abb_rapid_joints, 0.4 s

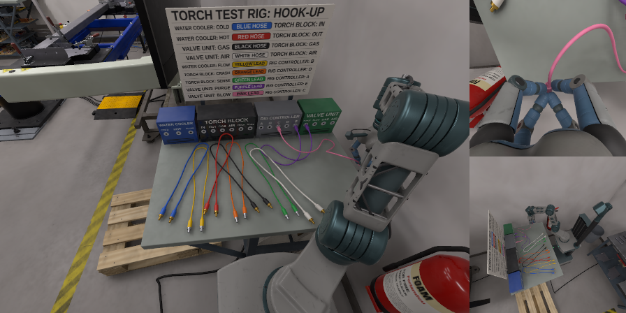R joints 51 -19 15 101 19 66 1, 431 -374 124, -12 -8 -99, 63 -78 -1, 4, tips 0 -14 153, 21 0 156, 0 9 151, -8 0 150. Torso joints 578. Base. Head -6 49. Camera 18 155 687, 66 -7 -75, -10 -100 0
MoveAbsJ [51.5,-18.5,14.7,101.2,19.0,66.0,1.0], vmax, fine, tool0;
g_MoveTo 4.3;
Set_thumb [0.0,-14.3,152.5];
Set_index [20.8,0.0,156.4];
Set_middle [0.0,9.0,150.9];
Set_ring [-7.8,0.0,150.4];
Set_torso [577.7];
Set_base [0.0,0.0,0.0];
Set_head [-5.7,48.6];

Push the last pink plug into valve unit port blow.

MoveAbsJ [55.4,-20.2,10.9,104.8,-5.2,54.0,-10.2], vmax, fine, tool0;
g_MoveTo 0.0;
Set_thumb [0.0,6.3,138.7];
Set_index [-20.3,0.0,124.4];
Set_middle [0.0,-18.5,128.2];
Set_ring [18.8,0.0,128.3];
Set_base [0.1,0.0,0.0];
Set_head [-5.8,48.6];
